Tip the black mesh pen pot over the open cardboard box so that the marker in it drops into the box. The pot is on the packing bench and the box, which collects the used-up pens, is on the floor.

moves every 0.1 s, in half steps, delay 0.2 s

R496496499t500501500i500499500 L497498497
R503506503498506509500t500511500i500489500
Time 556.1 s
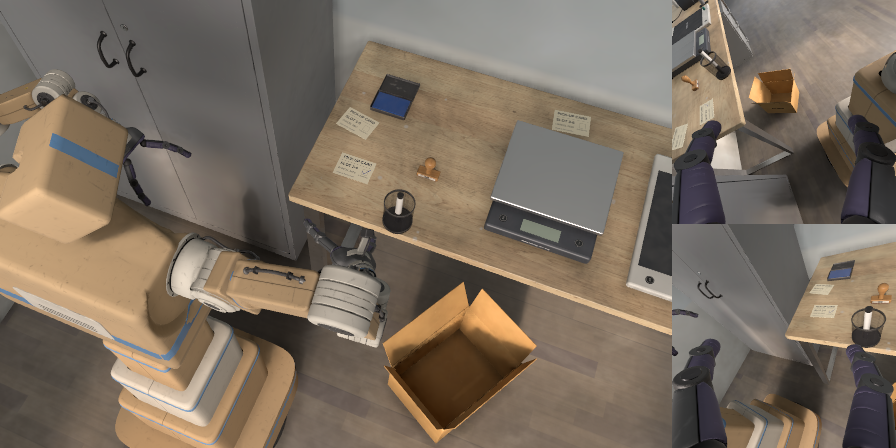C562 R496808412477545586590543502126t500426646i500574647e498723337 L392828459570562464436531429126t500575646i500426647e291797479

R510518509491518522500t500510503i500485504
R516528515486530536500t500503499i500497499 L497498500
R519532518485538546500t500500499i500499499
R519532518485544552500i500501498
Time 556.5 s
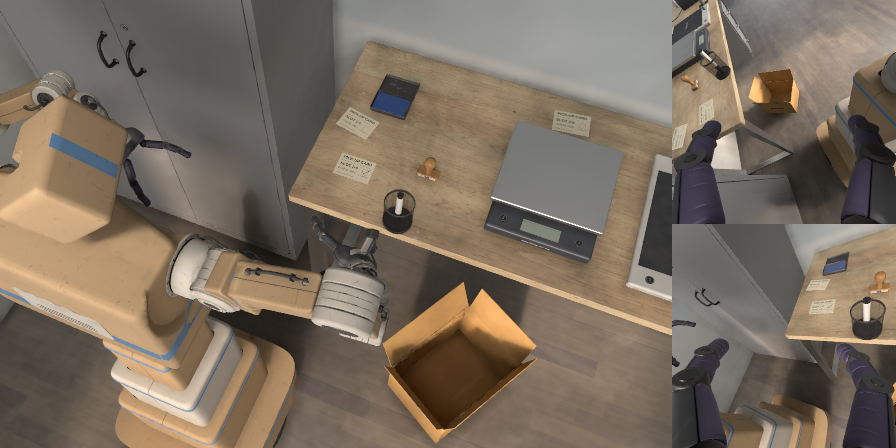C562 R499812414480547586582556489111t500435648i500562649e501726338 L392828459570562464436531429126t500575646i500426647e291797479

R521532516486548554500t500503499i500499499
R519532518486550557500t500510502i500486502
R519532518487550556500t500524502i500464500
R521534519490550556500t500506501i500490501
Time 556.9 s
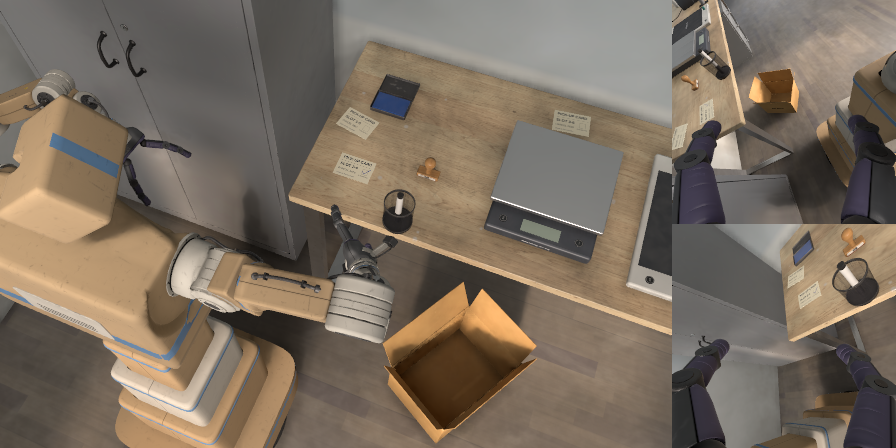C562 R504820418489550586545579459105t500438647i500560647e505733338 L392828459570562464436531429126t500575646i500426647e291797479

R519532518491550554500t500491498i500514498
R518532519494550554500
R518534519497552554500
R518534519498552552500
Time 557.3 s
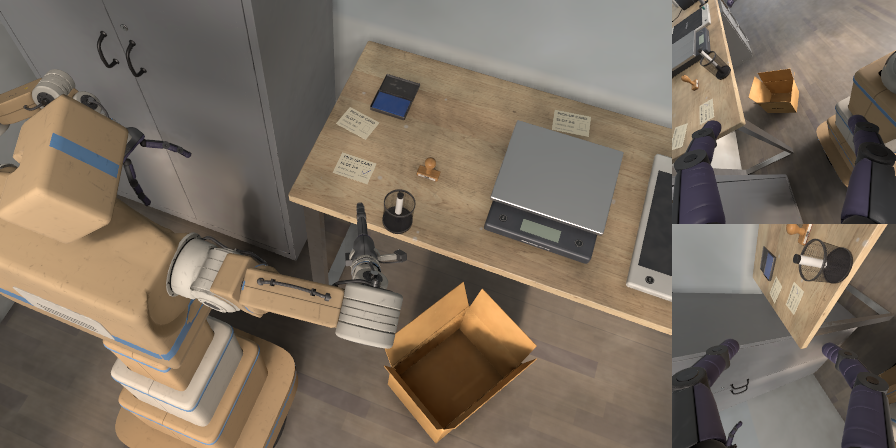C562 R508827422498553585498585447095t500441647i500553648e508739338 L392828459570562464436531429126t500575646i500426647e291797479

R518532519500554554500
R518532519501554555500
R518534519504554555500
R517536520507554552500
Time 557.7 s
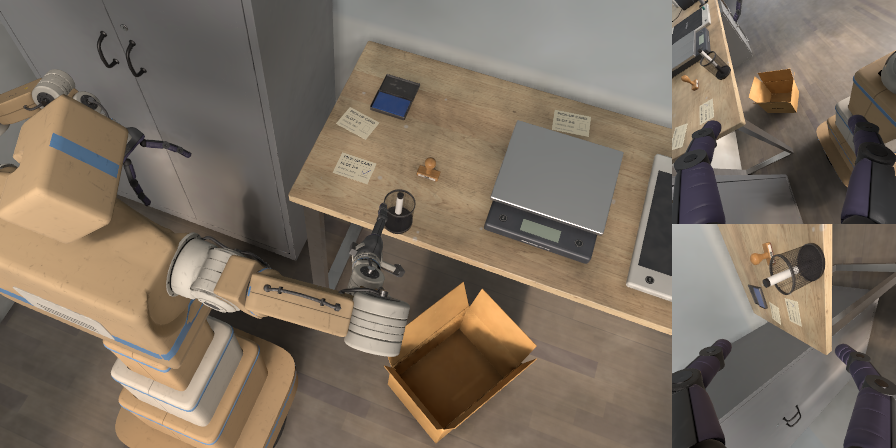C562 R514836427510556583441570460108t500437646i500562647e512751338 L392828459570562464436531429126t500575646i500426647e291797479

R518534519508554551500
R517534520509554552500
R517534520511552550500
R515534522514554550500
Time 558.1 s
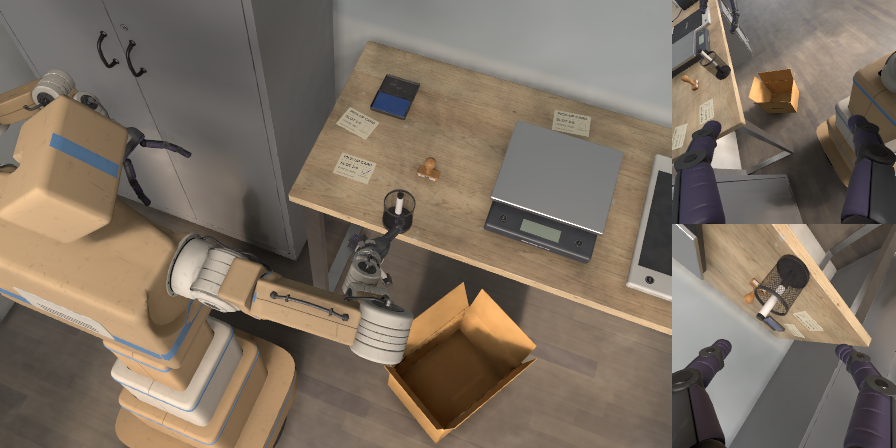C562 R518844432520557580409541494108t500437646i500562647e514762339 L392828459570562464436531429126t500575646i500426647e291797479

R514532521515554549500
R514540526515546540500
R519548533510530525500
R517550535506516514500
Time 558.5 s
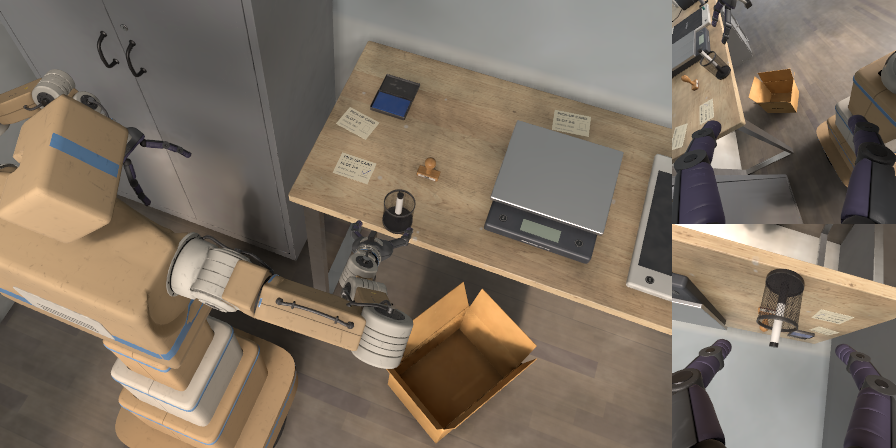C562 R523853437529557576405507531108t500437646i500562647e514775342 L392828459570562464436531429126t500575646i500426647e291797479

R511542529
R505526518
R502510507
hold
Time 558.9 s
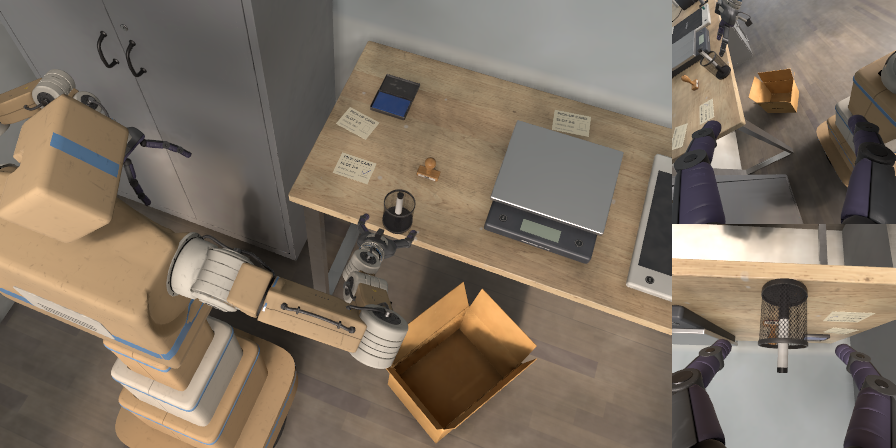C562 R526863444531557576408499538108t500437646i500562647e512787346 L392828460570562464436531429126t500575646i500426647e291797479

R496496499
Rt500501500i500499500
R501506511t500508500i500495500
R507520528t500507500
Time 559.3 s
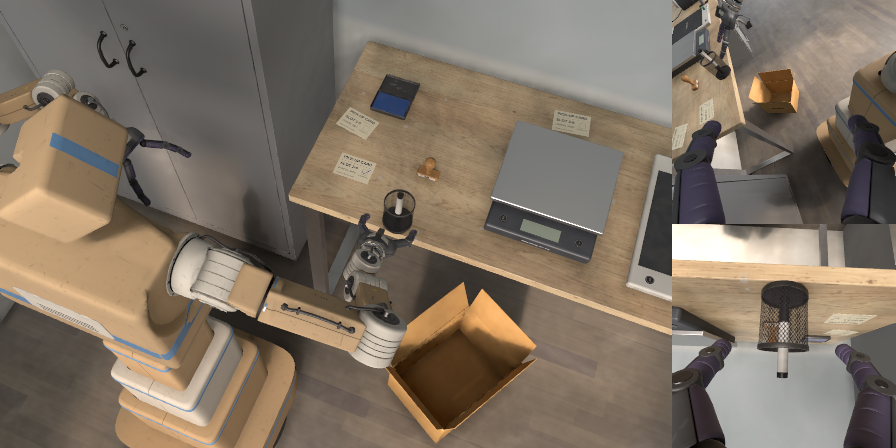C562 R526863444531557576408500538108t500437646i500562647e512787346 L392828459570562464436531429126t500575646i500426647e291797479

R512532543t500504500i500495500
R517538553i500495500
R517538553i500495500
R515532546t500502500i500495500
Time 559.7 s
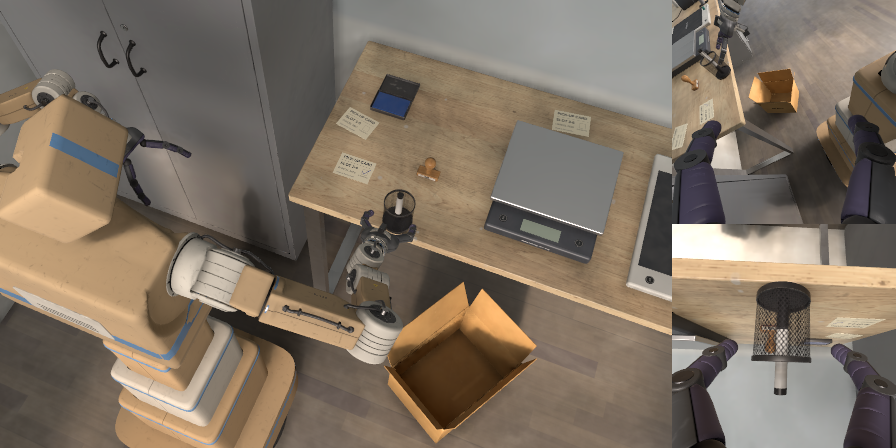C562 R528869451531557576407500538096t500444646i500557647e511794350 L392828459570562464436531429126t500575646i500426647e291797479

R512524535t500503500i500495500
R508518527t500504500i500495500
R505508515t500503500i500495500
Rt500503500i500495500
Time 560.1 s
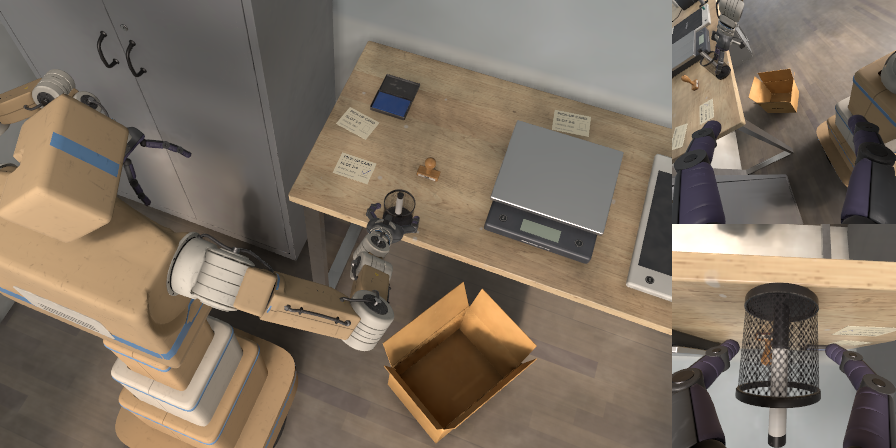C562 R532876461531557576407500538086t500447646i500550647e507804360 L392828460570562464436531429126t500575646i500426647e291797479

R499496499t500503500i500495500
Rt500504500i500495500
Rt500504500i500495500
Rt500499500i500495500
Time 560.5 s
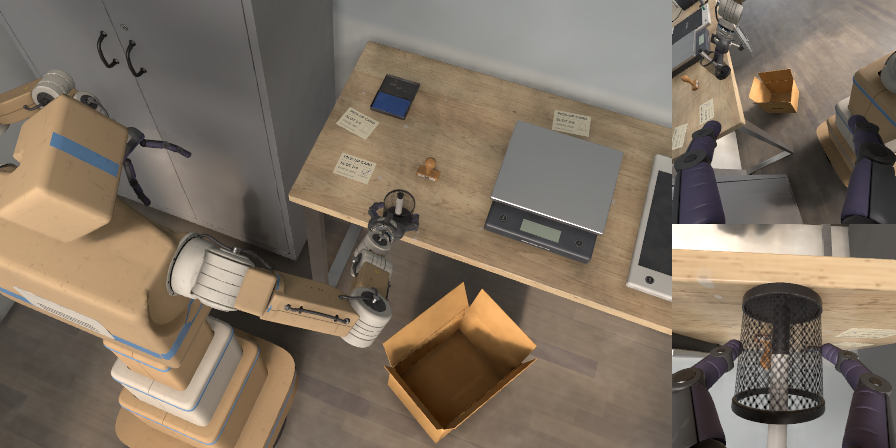C562 R532877462531557576407500538077t500450646i500544647e507805361 L392828459570562464436531429126t500575646i500426647e291797479

Rt500503500i500494500
Rt500509500i500487499
Rt500515499i500480497
hold
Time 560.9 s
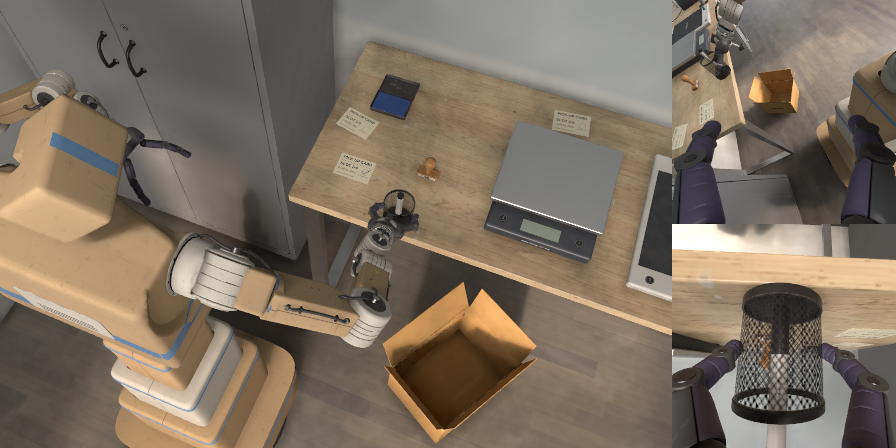C562 R532877462531557576408500538073t500452646i500542647e507805361 L392828460570562464436531429126t500575646i500426647e291797479

Rt500516499i500478496
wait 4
R497494497
hold
hold
R496494499
hold
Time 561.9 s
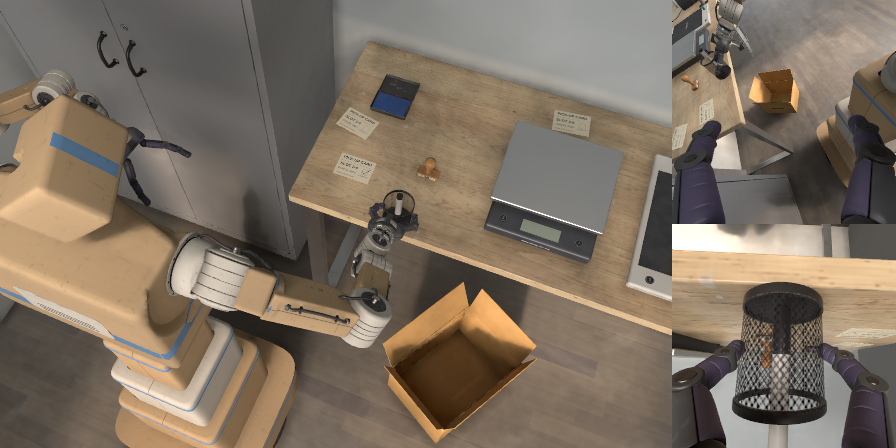C562 R532877462531557576408500538072t500453646i500542646e507805361 L392828459570562464436531429126t500575646i500426647e291797479

R499492499
R499476499
R499454499
R501434493500502500500
R505424486501504499500
